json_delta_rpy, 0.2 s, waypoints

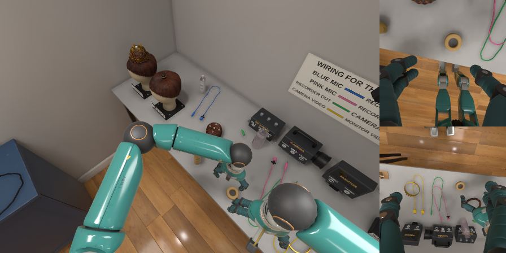R 357 -4 369, 0 -1 -100, 0 100 -1, 126, tips 0 -75 146, 12 74 147, -12 74 147. L 480 130 173, -1 0 -100, 2 -100 0, 84, tips 0 53 146, 12 -48 147, -12 -48 147. Base. Camera 208 75 948, 41 37 -84, 63 -78 -4

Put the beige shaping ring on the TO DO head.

{"right": {"position": {"x": -0.4, "y": -0.1, "z": -0.3}, "rotation": {"roll": -0.1, "pitch": 0.1, "yaw": 0.0}}, "left": {"position": {"x": 12.8, "y": -22.7, "z": -45.0}, "rotation": {"roll": -0.1, "pitch": -0.4, "yaw": 0.0}, "grip": 0.58, "thumb": {"thumb_x": 0.0, "thumb_y": -11.0, "thumb_z": 0.0}, "index": {"index_x": 0.0, "index_y": 7.0, "index_z": 0.0}, "middle": {"middle_x": 0.0, "middle_y": 7.0, "middle_z": 0.0}}}
